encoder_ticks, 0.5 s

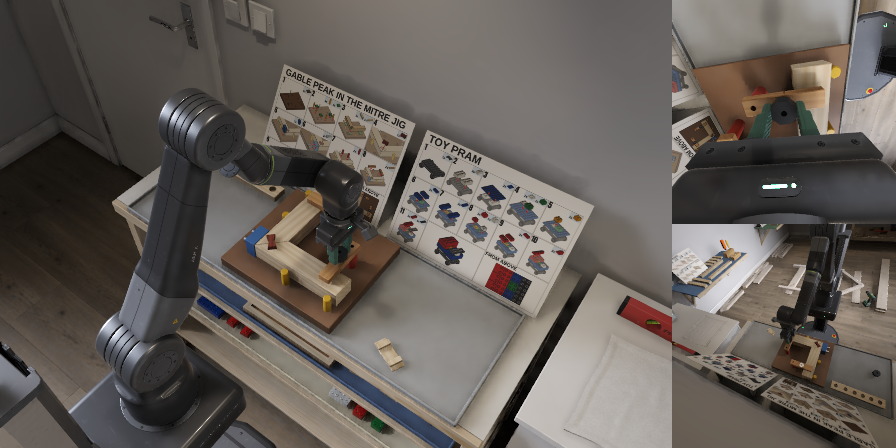R joints 5 38 91 0 51 88, 527 -106 133, 0 0 -100, -100 6 0, 34. Torso joints 470. Base. Camera -172 -611 1226, 53 39 -75, 59 -80 0
2105,2477,3083,2050,2632,3054,34,470,0,0,2048

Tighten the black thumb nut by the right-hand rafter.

2107,2476,3082,2050,2634,3732,26,470,0,0,2048
